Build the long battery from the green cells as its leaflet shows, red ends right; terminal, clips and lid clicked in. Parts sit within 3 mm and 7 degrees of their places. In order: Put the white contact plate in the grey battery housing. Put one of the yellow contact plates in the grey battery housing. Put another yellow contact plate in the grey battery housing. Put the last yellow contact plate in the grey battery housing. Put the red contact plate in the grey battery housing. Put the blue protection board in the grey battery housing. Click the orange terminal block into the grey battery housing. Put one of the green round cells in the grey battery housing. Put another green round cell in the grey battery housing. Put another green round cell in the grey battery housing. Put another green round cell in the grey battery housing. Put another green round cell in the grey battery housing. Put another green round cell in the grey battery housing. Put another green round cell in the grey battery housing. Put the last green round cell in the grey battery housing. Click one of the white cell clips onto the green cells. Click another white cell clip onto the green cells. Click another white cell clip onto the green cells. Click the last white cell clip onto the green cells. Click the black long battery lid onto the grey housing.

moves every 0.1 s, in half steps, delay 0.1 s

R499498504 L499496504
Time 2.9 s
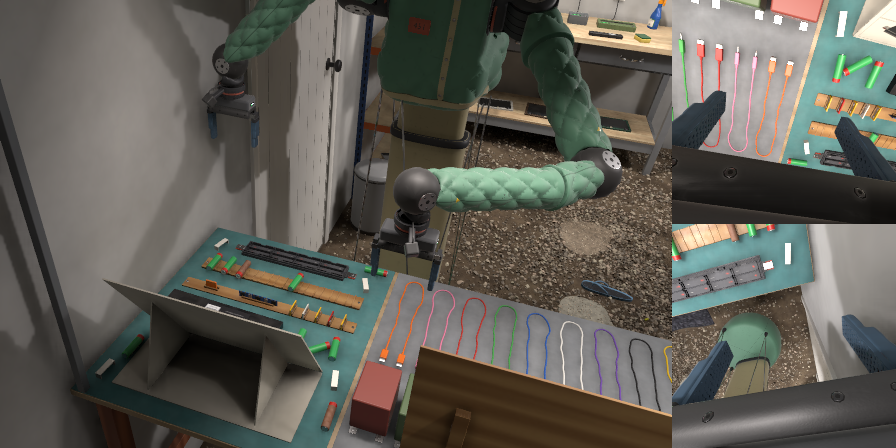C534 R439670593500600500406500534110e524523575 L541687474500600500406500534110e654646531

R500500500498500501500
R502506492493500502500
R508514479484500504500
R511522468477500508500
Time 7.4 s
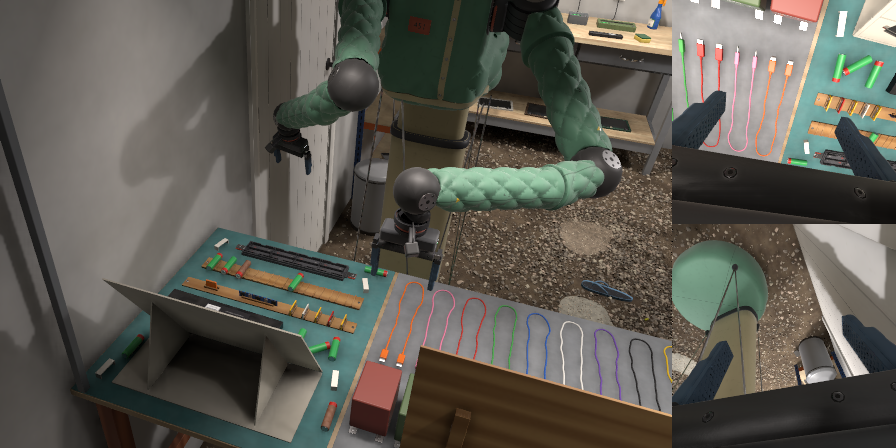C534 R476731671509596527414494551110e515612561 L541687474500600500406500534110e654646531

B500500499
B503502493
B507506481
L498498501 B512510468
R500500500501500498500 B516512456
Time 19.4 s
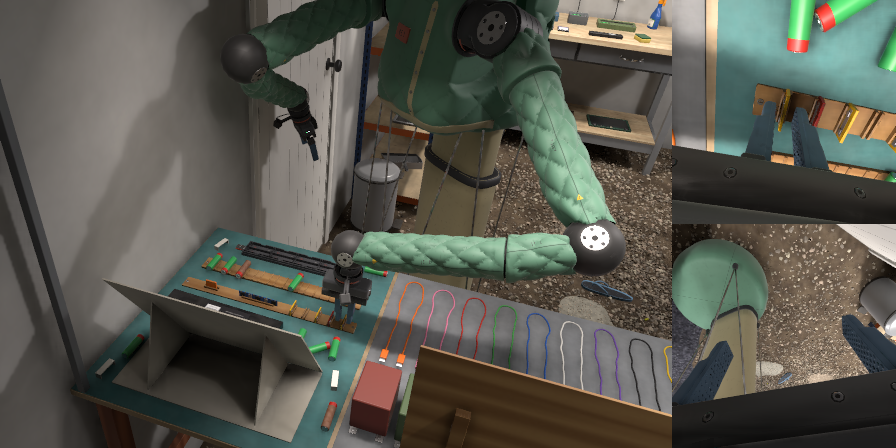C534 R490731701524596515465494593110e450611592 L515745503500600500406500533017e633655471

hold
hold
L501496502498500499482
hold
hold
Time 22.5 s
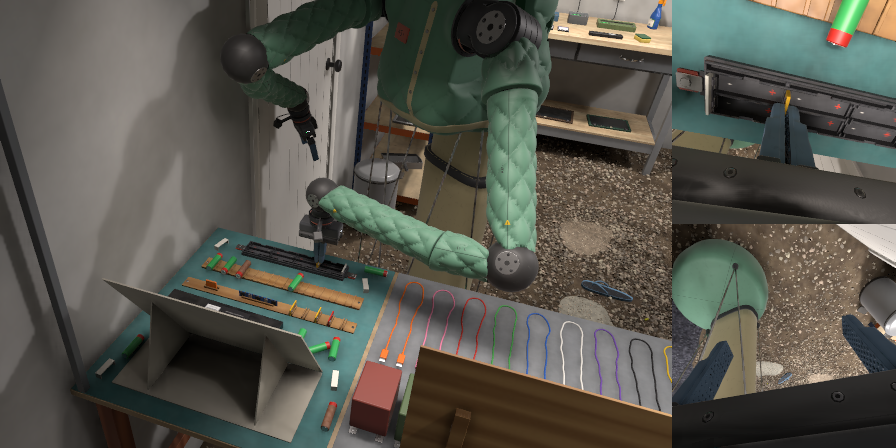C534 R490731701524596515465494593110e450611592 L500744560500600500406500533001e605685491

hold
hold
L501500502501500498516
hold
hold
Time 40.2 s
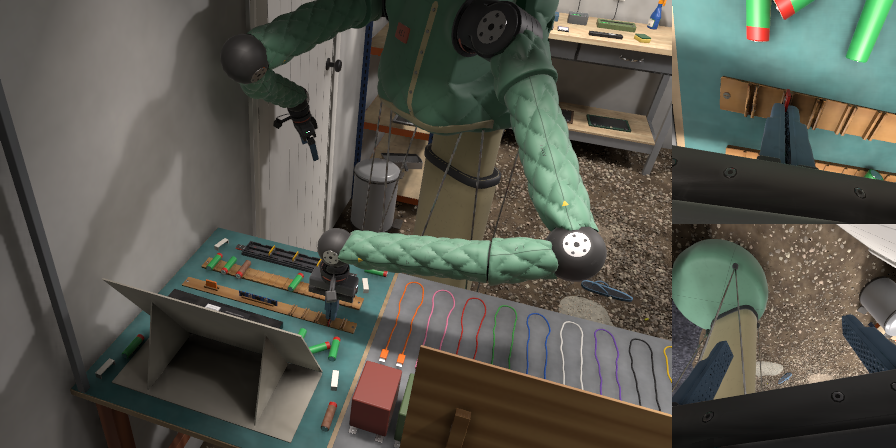C534 R490731701524596515465494593110e450611592 L507745506499600500406499533001e626661473

L497466505
L484452521
L470450542e457510499
L447460569e429532512
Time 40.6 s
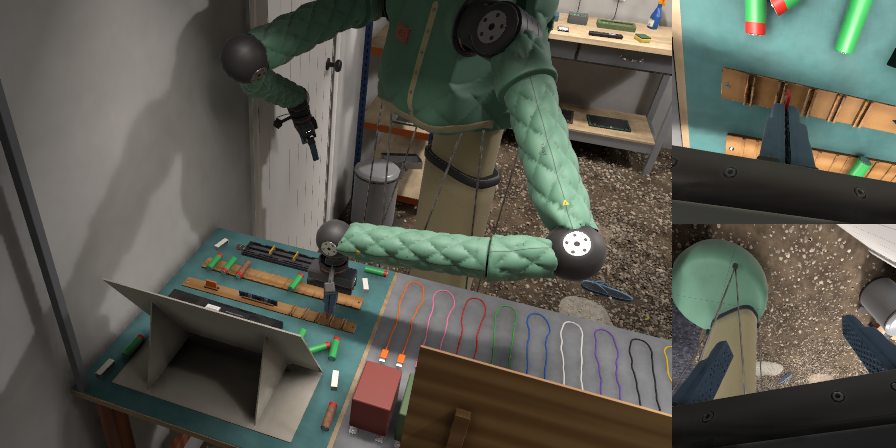C534 R490731701524596515465494593110e450611592 L505739508499600500406499533001e626660472

L429478589e409552526
L422492600
L422498601498500499500
L422500601
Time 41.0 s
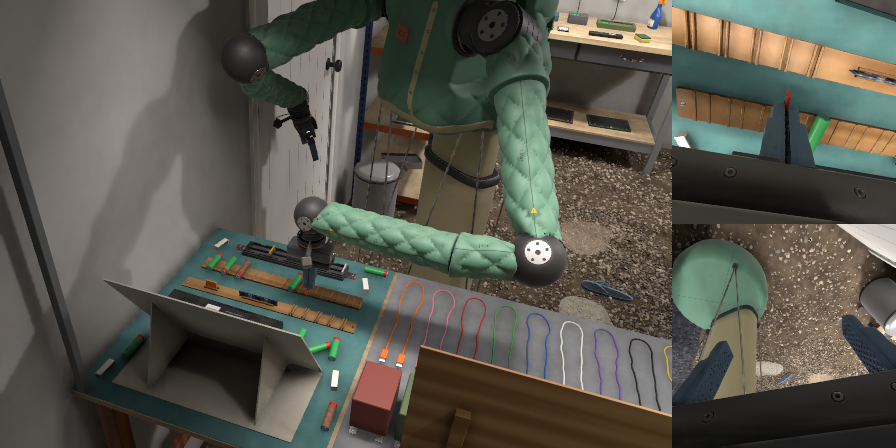C534 R490731701524596515465495593110e450611593 L491735525500600500406500533001e610669476

L422500601e393552553
L421500603e391546554
L421500597e394540557
L422502601e396538564
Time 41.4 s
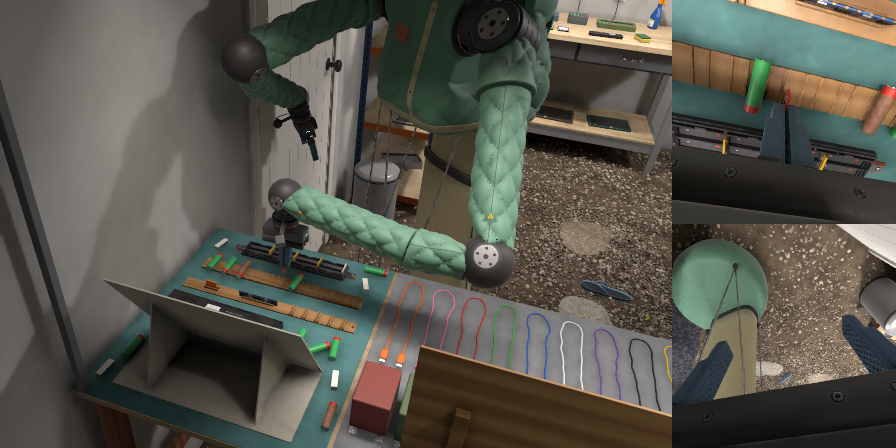C534 R490731701524596515465494593110e450611592 L475736545500600499406500533001e589680487

L420500601e397532568
L422502601e397528570
L425502598e403524570
L435504582e417518563
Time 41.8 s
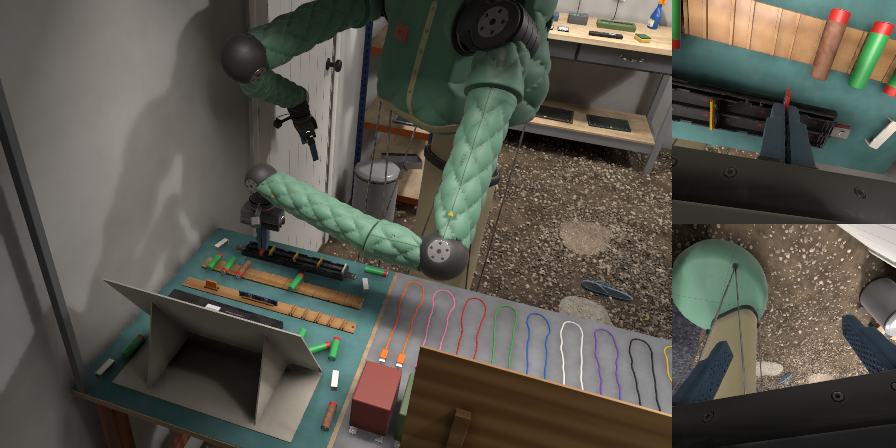C534 R490731701524596515465494593110e450611592 L458737566500600500406500533001e569687500

L450506565e434512553
L467512547
L483512526
L494506509
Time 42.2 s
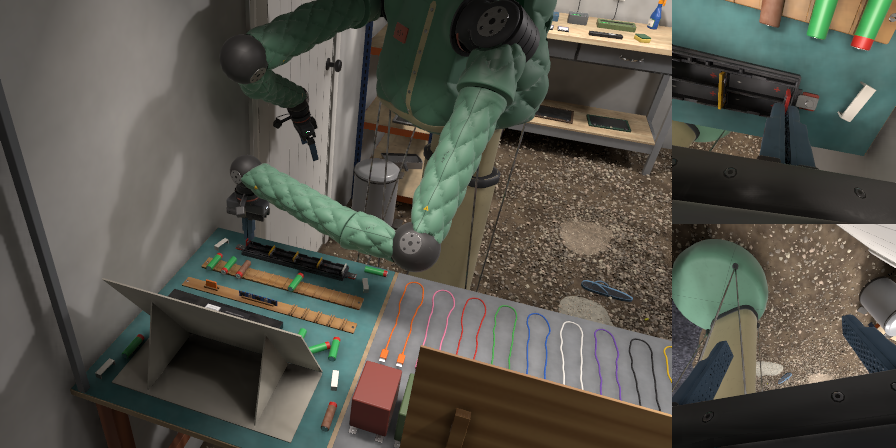C534 R490731702524596515465495593110e451611592 L448739578500600499406500533001e556690511

hold
hold
L502498501
L502500501
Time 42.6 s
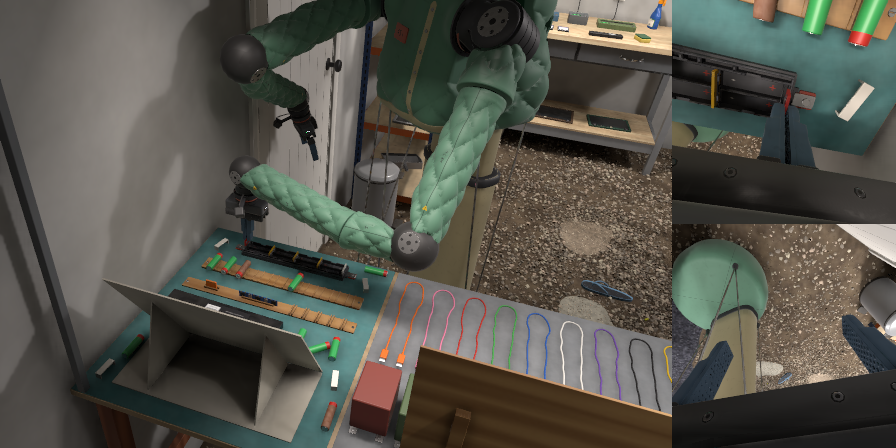C534 R490731702524596515465495593110e450611592 L448740578500600500406500533001e555690512

L504510501
L506522502502500501500
L506526502
L504524501
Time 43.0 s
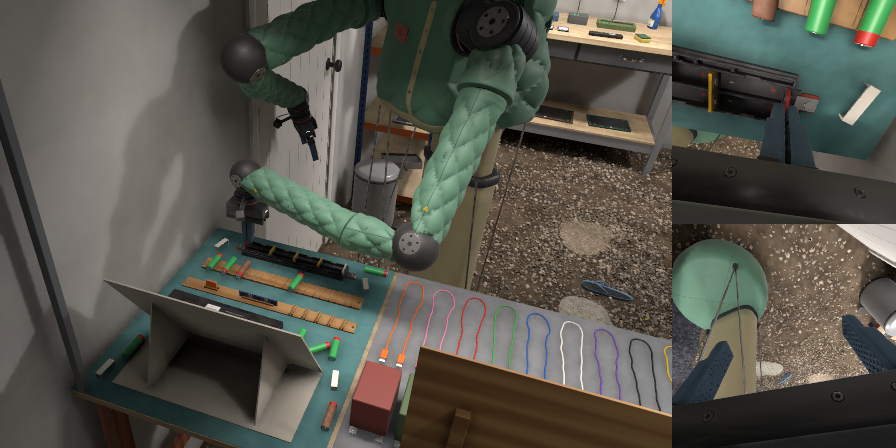C534 R490731702524596515465495593110e450611592 L448743578500600500406500533001e556691512

L502516501
hold
hold
L502500501500500500516
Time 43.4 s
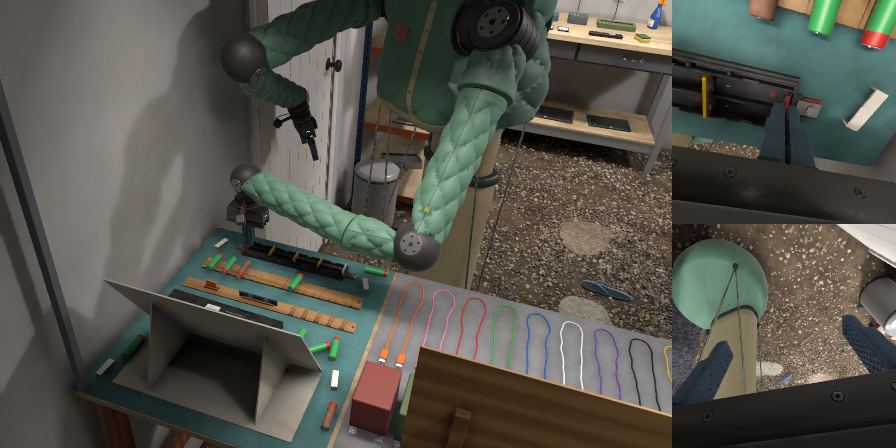C534 R490731702524596515465495593110e450611592 L448745578499600500406499533001e557692513

hold
hold
hold
hold
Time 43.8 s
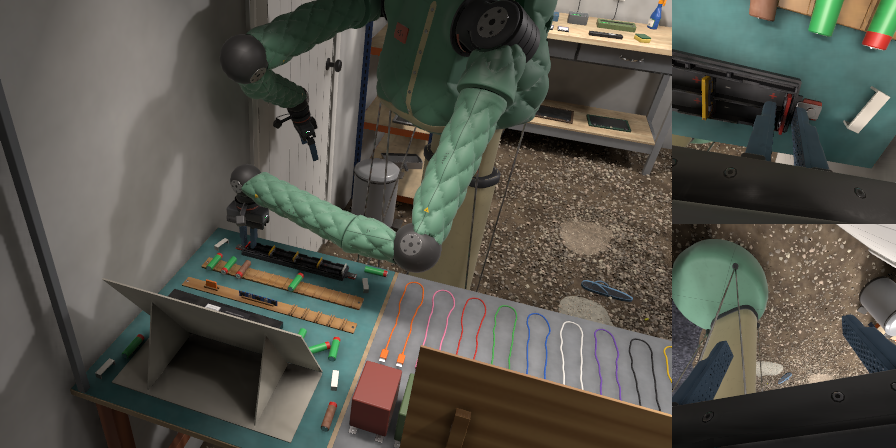C534 R490731701524596515465495593110e450611592 L448746578500600501406499533017e557692513

hold
hold
L502482501
L503466497500504500500
L505456481500516500500
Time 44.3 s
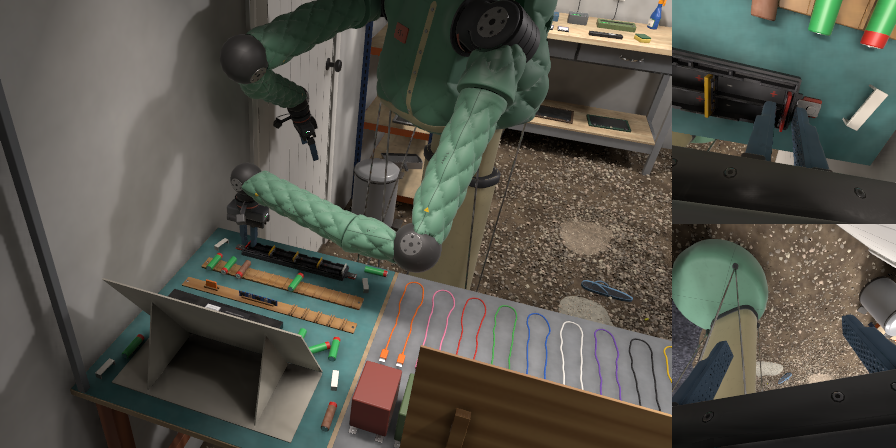C534 R490731702524596515465495593110e450611592 L448744578499600501406499533017e557692513

L511458459498534499500e494460453
L516470432500556500500e504446431
L520484408500572500500e516436417
L526494393500584500500e525432413
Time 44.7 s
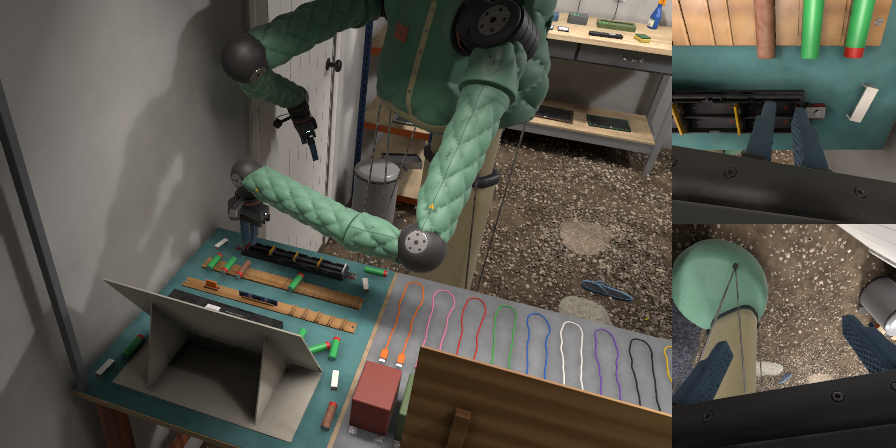C534 R490731702524596515465495593110e450611592 L450737568500600500419500559017e557685504

L527496389500590500500e528428416
L526498391501588498500
L524498393501588498500
L523496396500584500500
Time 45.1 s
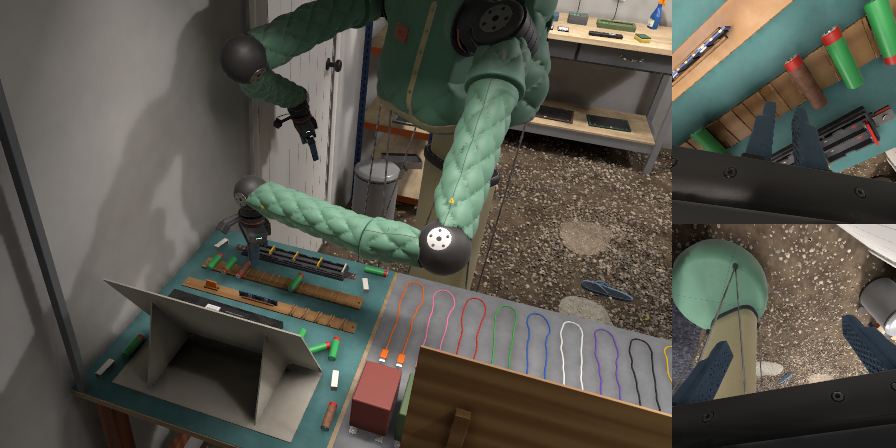C534 R490731701524596515465494593110e450611592 L456737545500600500469500595017e564671486

L520496406500578500500
L518498424500564500500
L514498440500552500500
L510498463500534500500
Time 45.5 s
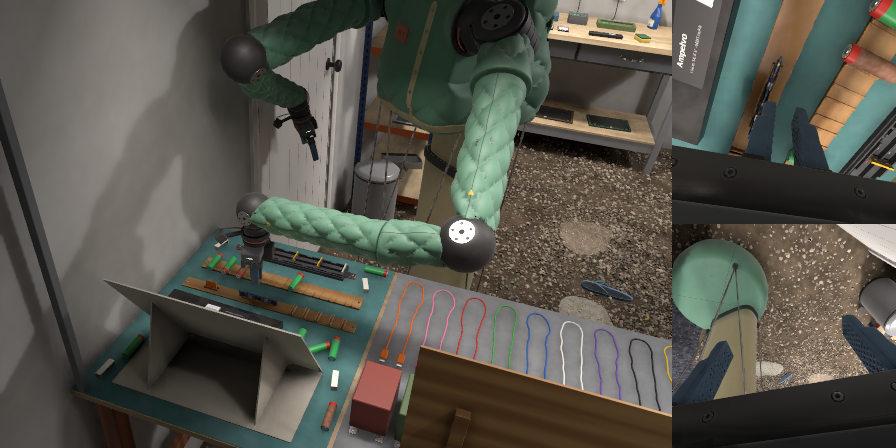C534 R490731701524596515465494593110e450611592 L460737527500600501520499598017e572659475

L506496477498520499500e496482491
L502496492500510500500
hold
hold
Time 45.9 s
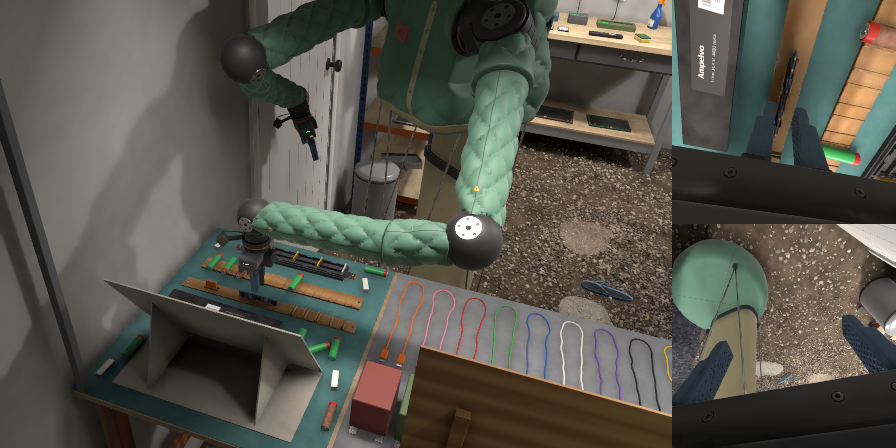C534 R490731701524596515465494593110e450611592 L460737522500600501533499594017e574655472

hold
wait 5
L501514504498500499500
L501532504
L501540504
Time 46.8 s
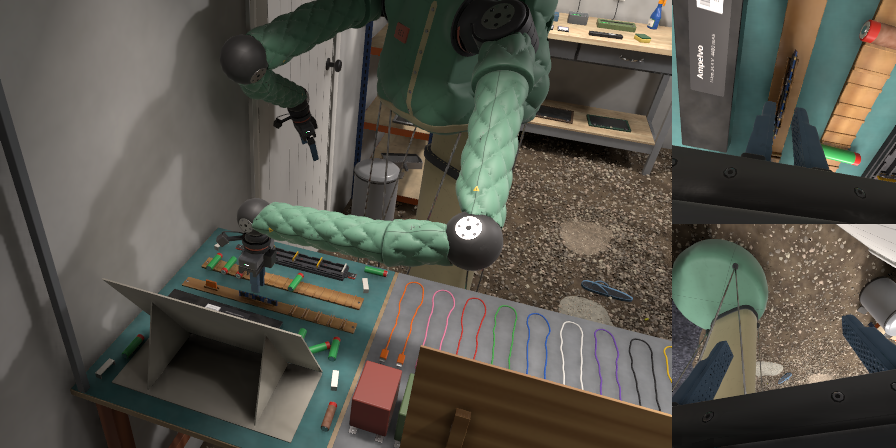C534 R490731701524596515465494593110e450611592 L460738522500600500533500594017e574656472

L499530502
L499516502
hold
hold
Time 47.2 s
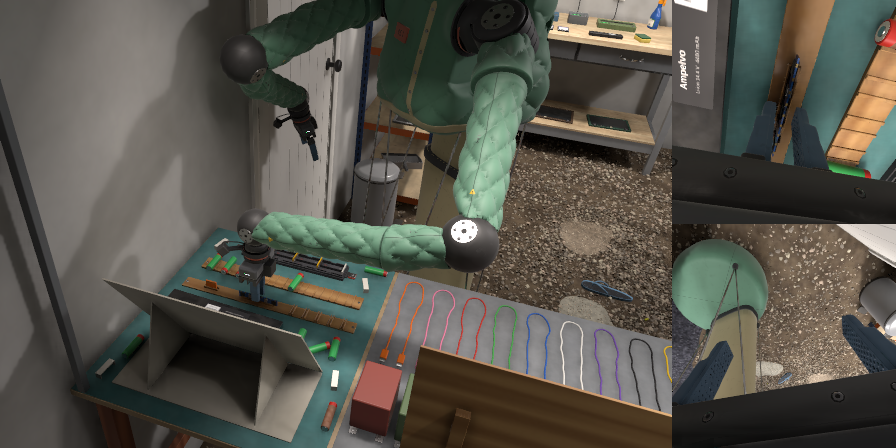C534 R490731701524596515465494593110e450611592 L460745522500600500533500594017e573658474

hold
L501498502498500501482
hold
L501496502500500500500
hold
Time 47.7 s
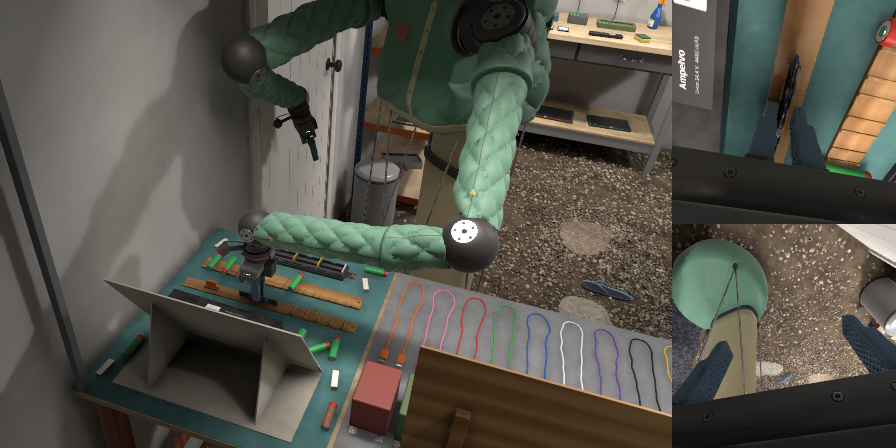C534 R490731701524596515465494593110e450611592 L461745522500600499533501594003e573659474

hold
hold
L501482502
L504466507
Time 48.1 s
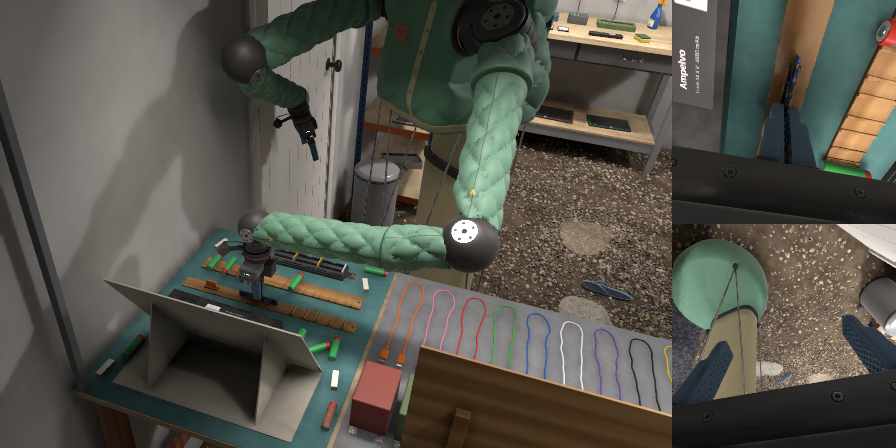C534 R490731701524596515465494593110e450611592 L461745522500600500533500594003e573658474

L514452524
L531452547
L550464577
L565484598e509516506
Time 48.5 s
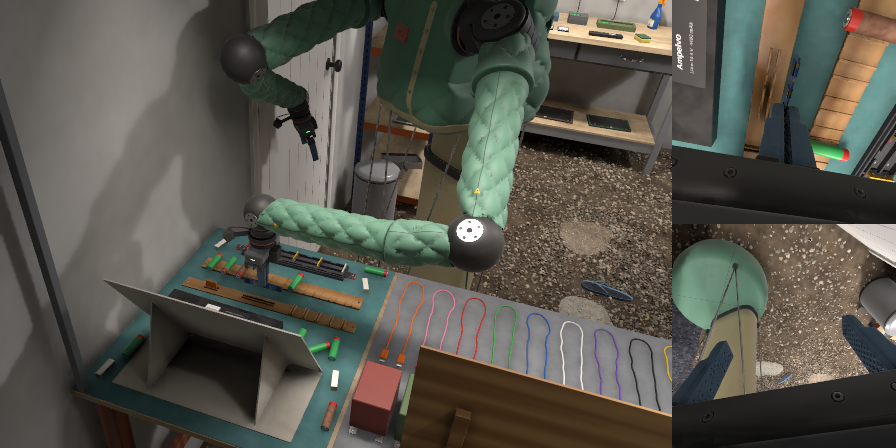C534 R490731701524596515465494593110e450611592 L465736528500600500533501594003e575657473

L573500608e507524512
L570504605e506528516
L559508592500500500500e503530519
L550512577
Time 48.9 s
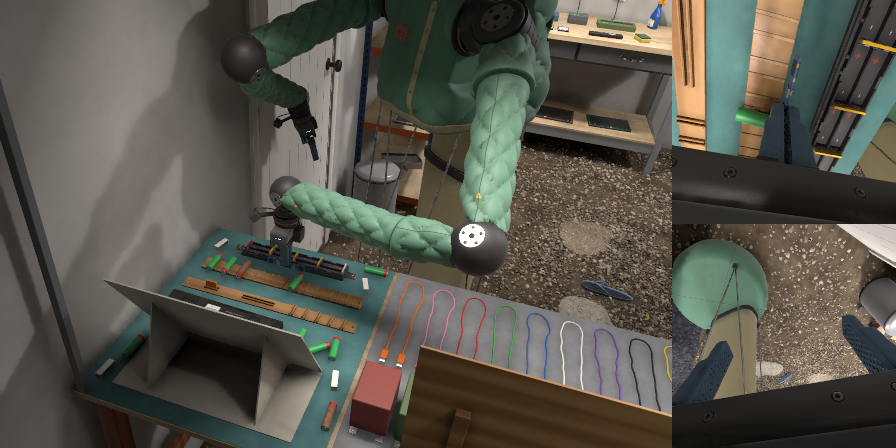C534 R490731702524596515465494593110e450611592 L479736549500600500533501594003e578661474

L534512550
L521512530
L509508515
hold
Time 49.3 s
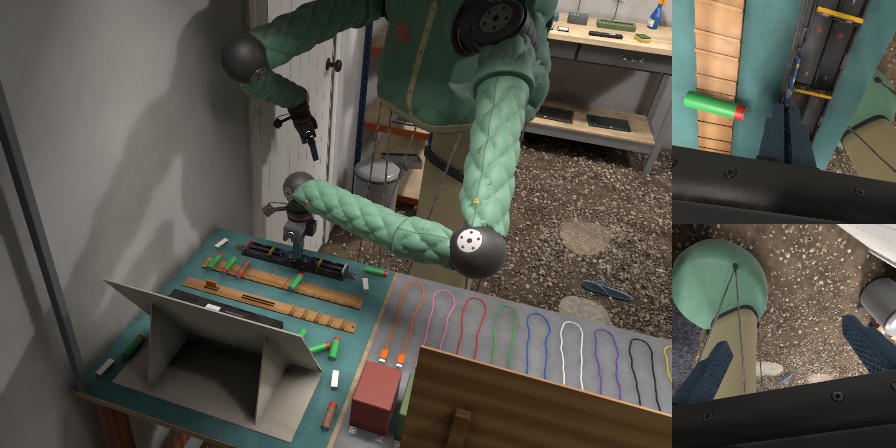C534 R490731701524596515465494593110e450611592 L485739558500600500533501594003e579665477

hold
hold
L499510502
L499522502
L499528502
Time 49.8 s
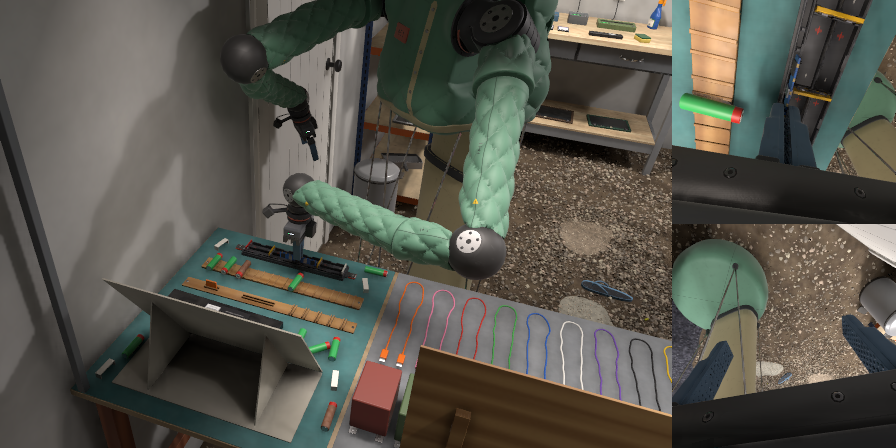C534 R490731701524596515465494593110e450611592 L485741559500600500533500594003e579666478

L499524502500500500500
L501514502
hold
hold
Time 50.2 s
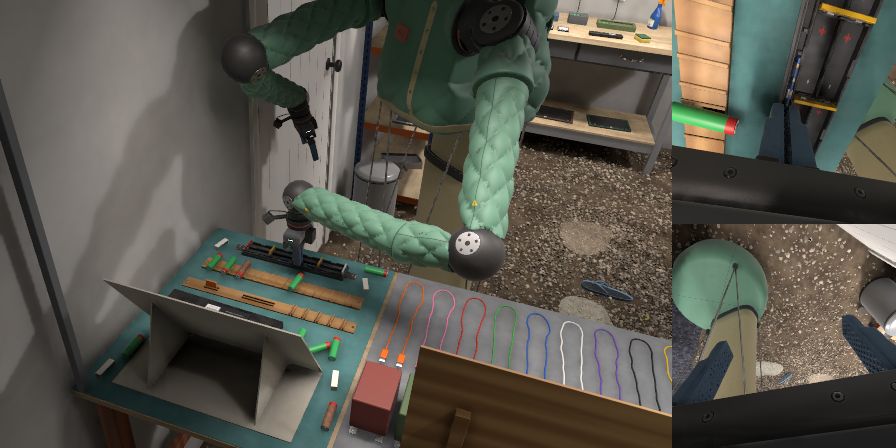C534 R490731701524596515465494593110e450611592 L485745559500600500533500594003e579668479

L501498502500500500515
hold
hold
hold
hold
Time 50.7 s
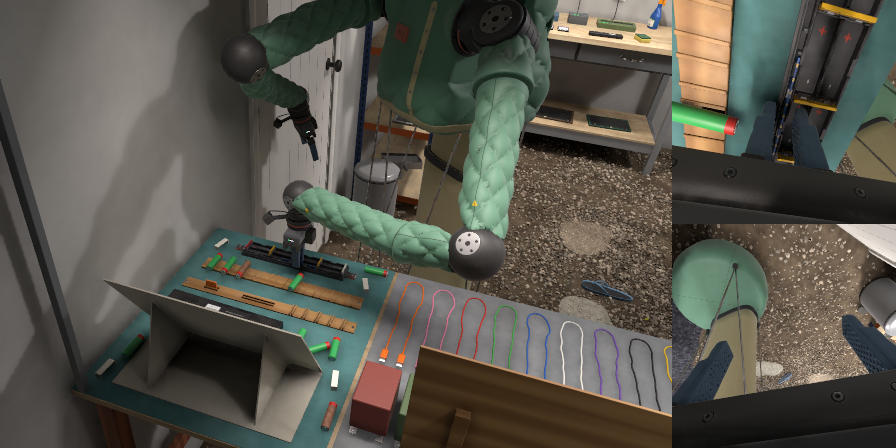C534 R490731701524596515465494593110e450611592 L485745559500600500533500594018e580668479

hold
L499482502
L496466501500502500524
L479456492500516500500
L461460484500534500500
L431470472500556500500e435456487
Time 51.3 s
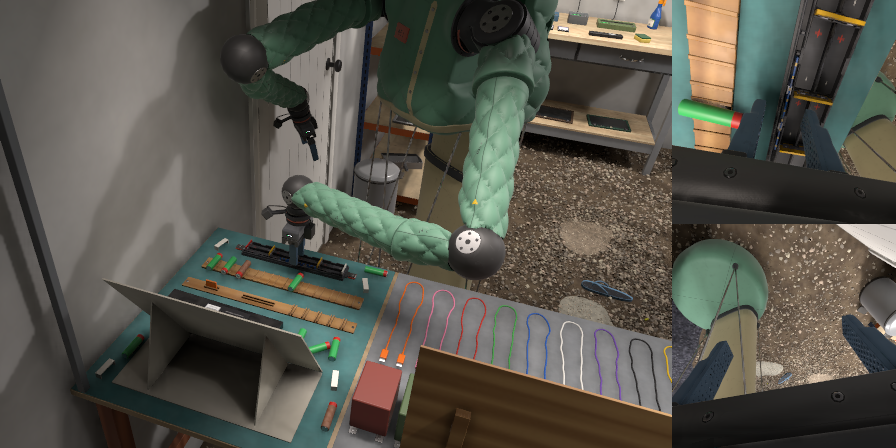C534 R490731701524596515465494593110e450611592 L483740558500600500537500593042e578666478

L409484462500572500500
L390492455500584500500
L388494452500590500500
L388494452500592500500
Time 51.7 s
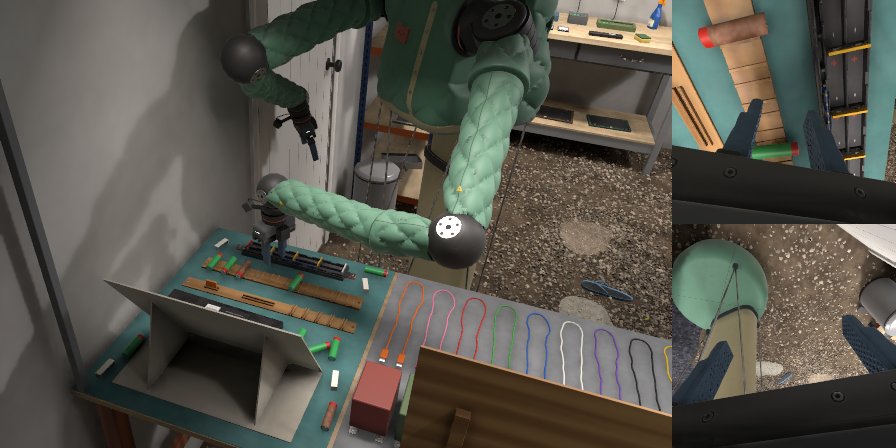C534 R490731701524596515465494593110e450611592 L466737550500600501575500566042e565657476

L392494453499590502500
L398496457499584502500e416460521
L405496459499578502500
L424494468498562501500
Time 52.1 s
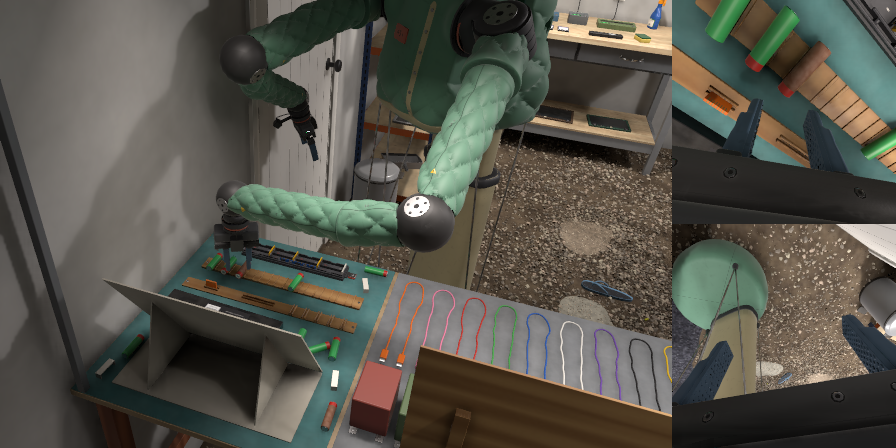C534 R490731701524596515465494593110e450611592 L443737540500600501600500508042e548648478

L440496476499550502500
L460496485499534502500
L478496490499522502500
L492496498
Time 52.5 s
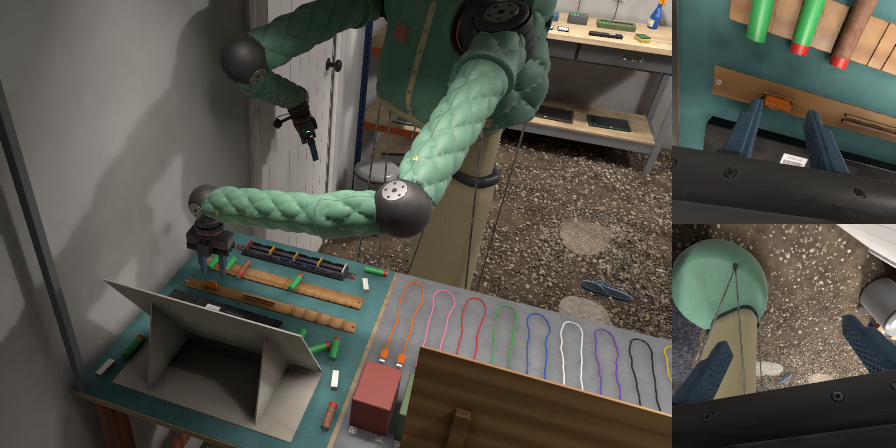C534 R490731701524596515465495593110e451612592 L429737534500600501595500470042e538643481

hold
hold
L501518502498500499500
L499536502
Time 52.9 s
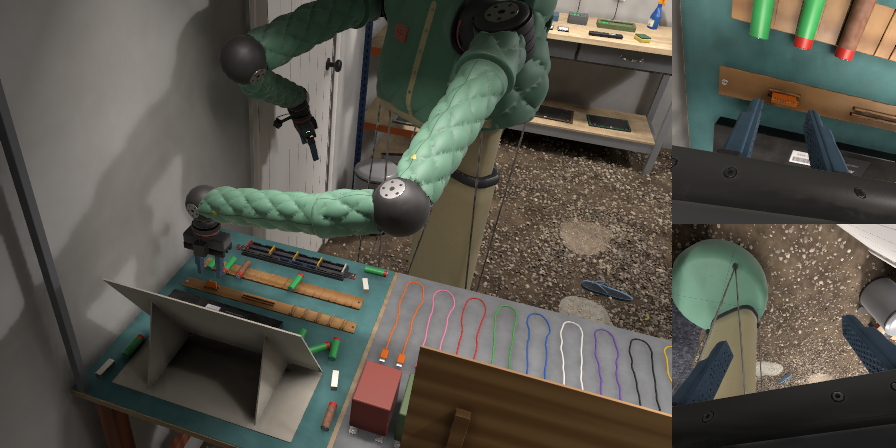C534 R490731701524596515465494593110e451612592 L429736533500600501594501467042e538643481

L501542504
L499530502
L501516502
hold
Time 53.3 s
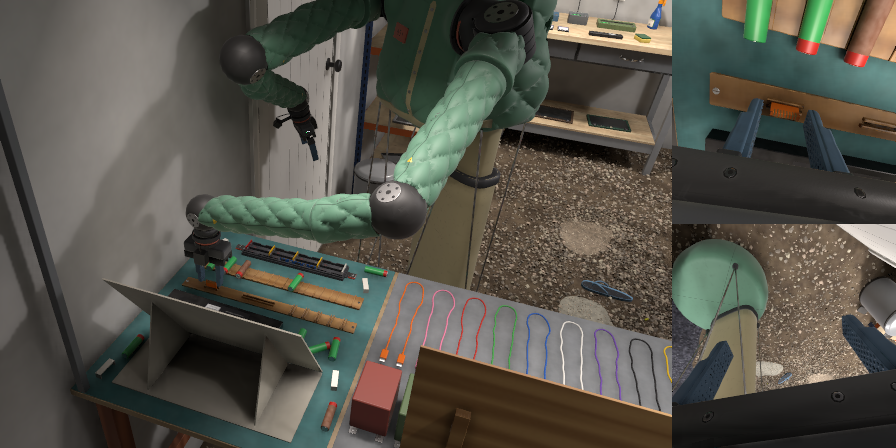C534 R490731701524596515465494593110e451611592 L428744533500600500594500467042e537647484

hold
L502498501
hold
hold
L502498501
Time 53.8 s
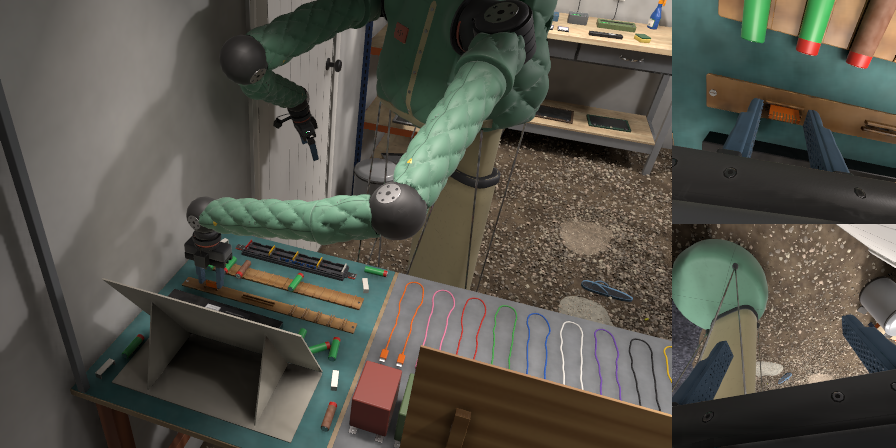C534 R490731701524596515465494593110e451612592 L429745533500600500594500467042e538647484

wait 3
L499494502
L499492502500500500460
L501494502500500500460
L501496502500500500460
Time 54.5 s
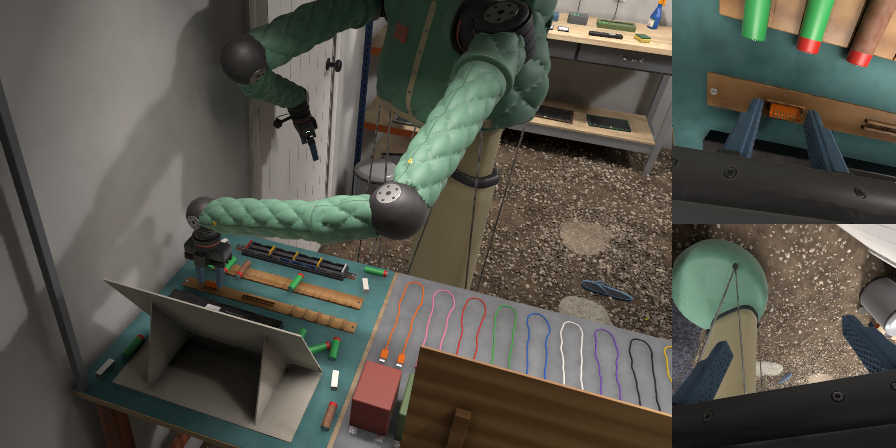C534 R490731701524596515465494593110e451611592 L428745533500600500594500467042e538647484

L501496502500500500463
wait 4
L501498502
hold
hold
L501496504
hold
hold
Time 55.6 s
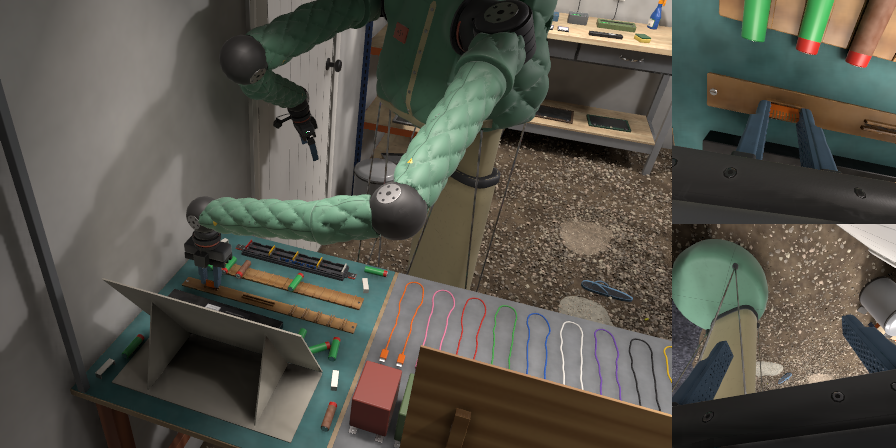C534 R490731701524596515465494593110e451611592 L429745533500600500594500467027e538647484

L501480502
L506462508e490484497
L524450525
L546454545
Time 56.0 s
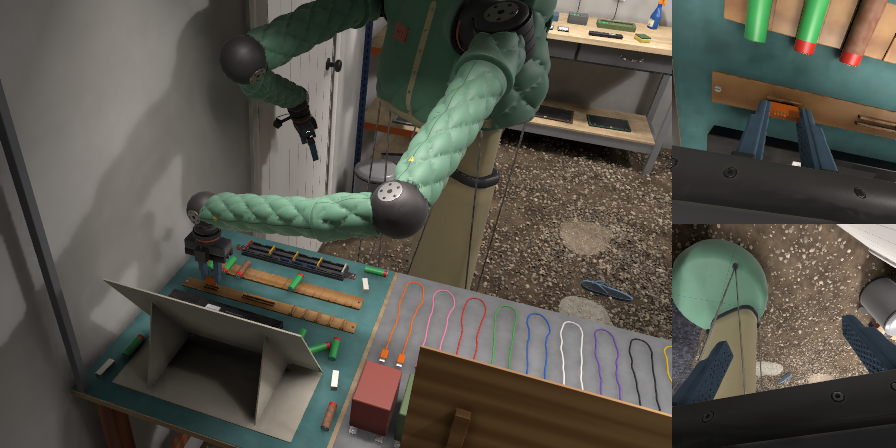C534 R490731701524596515465494593110e451611592 L429740534500600500594500467027e538645483

L572470571
L589488585
L599502596
L597504596e516522502
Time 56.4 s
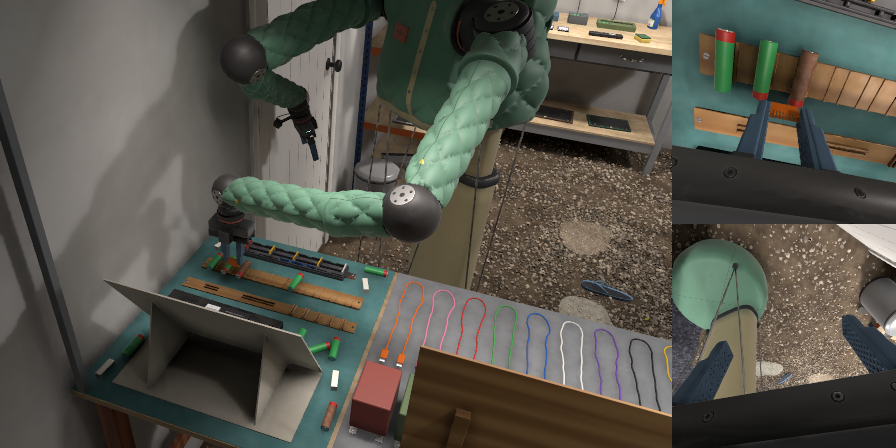C534 R490731701524596515465494593110e451612592 L445735549499600500594501467027e543645479

L584508582
L569510568
L547512548
L528510528
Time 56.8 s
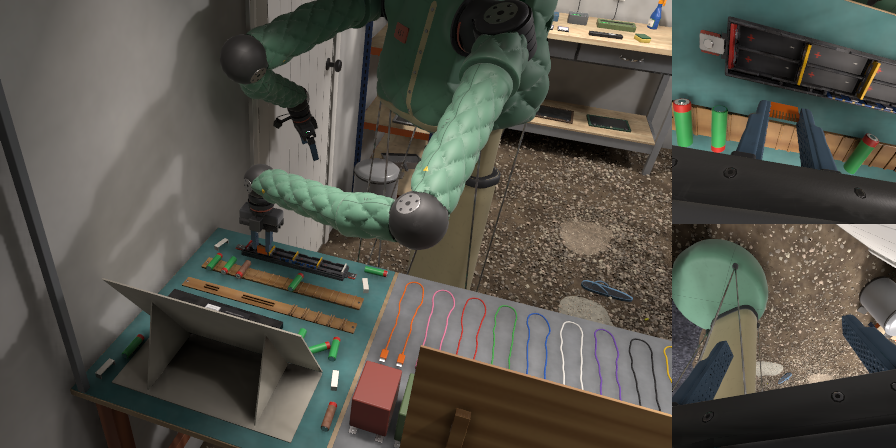C534 R490731701524596515465494593110e450611592 L461737564500600500594500467027e548649479

L513506514
hold
hold
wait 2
L500510500
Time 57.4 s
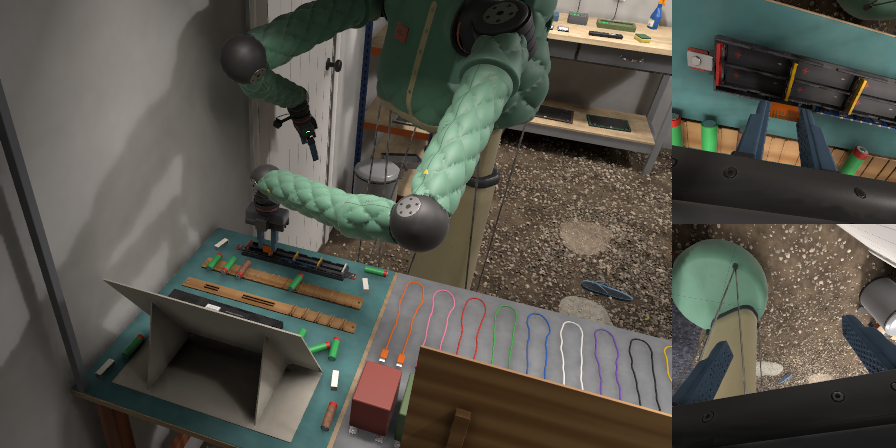C534 R490731701524596515465494593110e451611592 L463739566500600500594500467027e548651480

L501522498
L502528499
L502524501
hold
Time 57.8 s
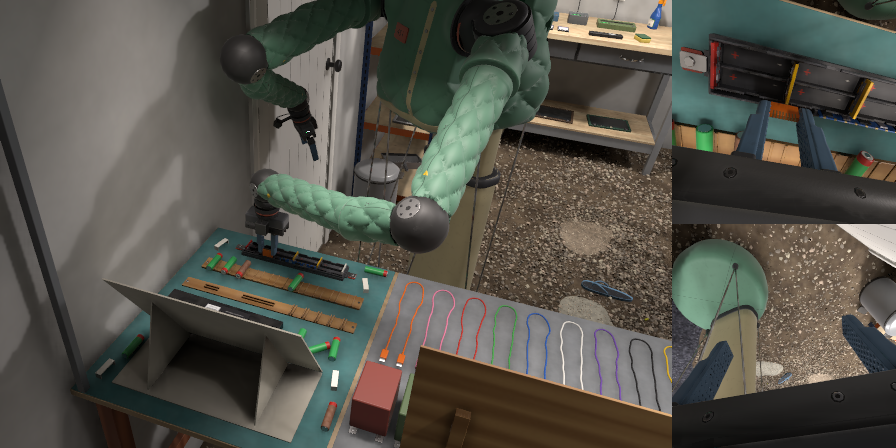C534 R490731701524596515465494593110e451611592 L463743566500600500594500467027e549653481

L501506502
hold
hold
L501506502
L501514502
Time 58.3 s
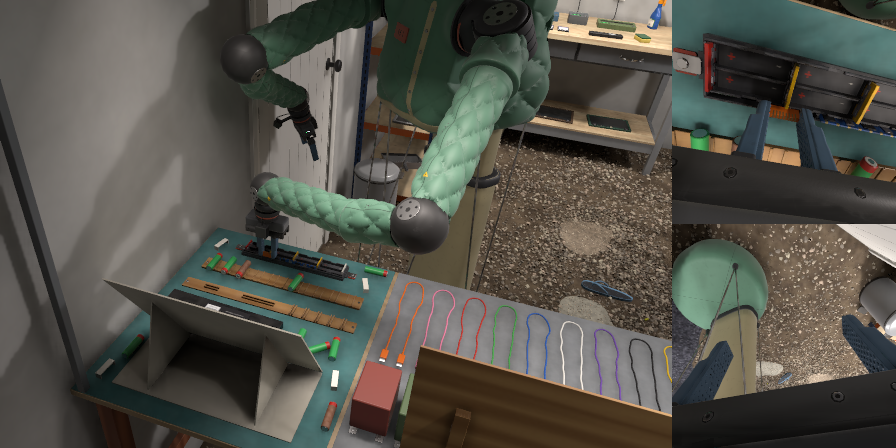C534 R490731701524596515465494593110e451611592 L463745566500600500594500467027e549654481

L501518502
L501522502
hold
hold
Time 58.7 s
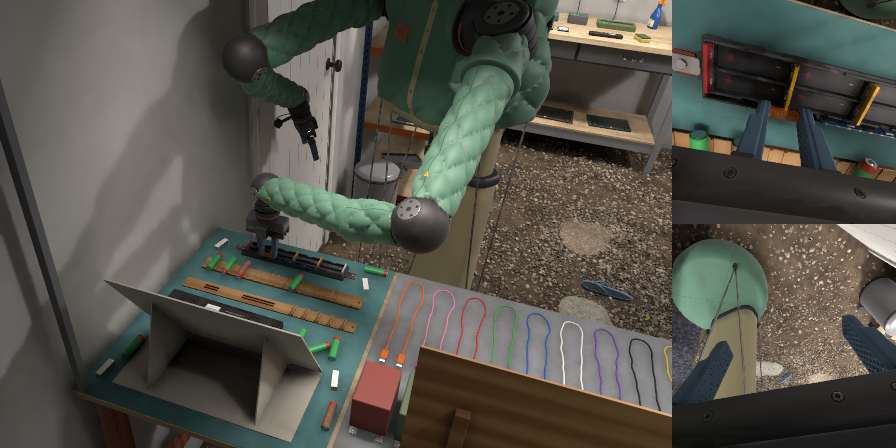C534 R490731702524596515465494593110e451611592 L463745566500600500594500467028e549654481

L500510500
L500502500
L499496502
L499490502
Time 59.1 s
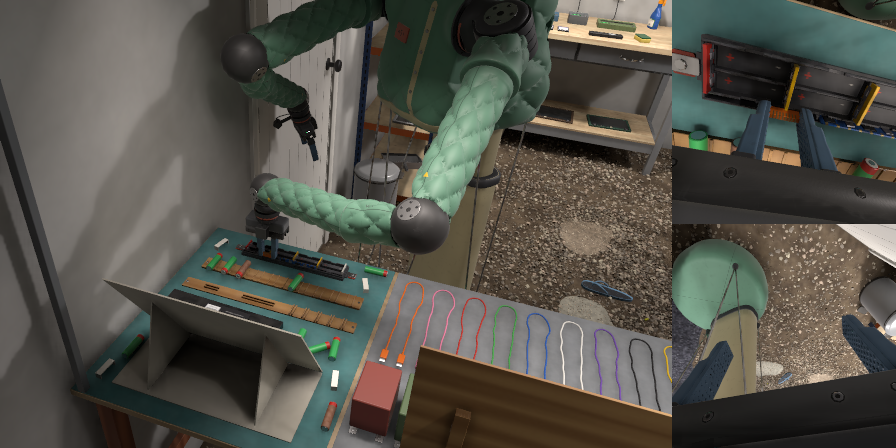C534 R490731701524596515465495593110e450611592 L463745566500600500594500467027e549654481

hold
L499488502
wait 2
L499492502
L499496502500502500514
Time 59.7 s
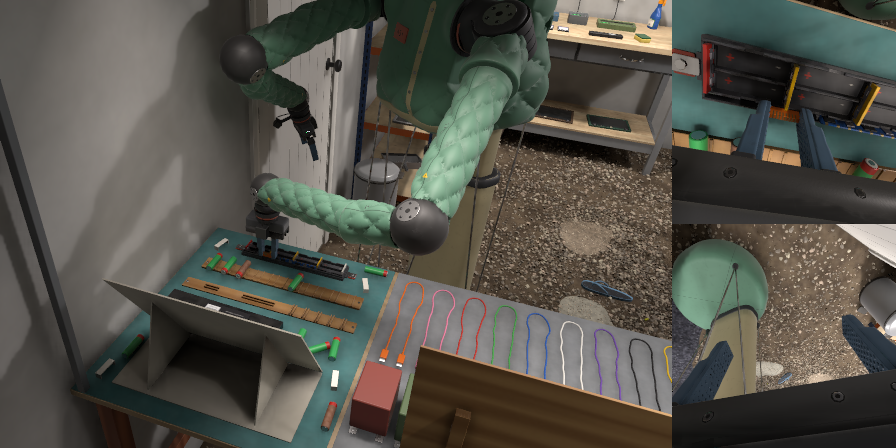C534 R490731701524596515465494593110e450611592 L463745566500600500594500467027e549654481

L499498502
hold
R501500502
hold
hold
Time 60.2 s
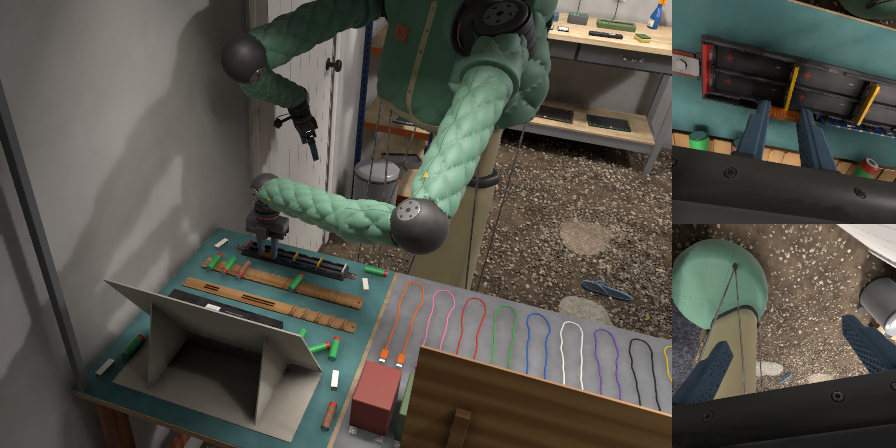C534 R490731701524596515465494593110e451611592 L463745566500600500594500467027e549654481

hold
hold
hold
hold
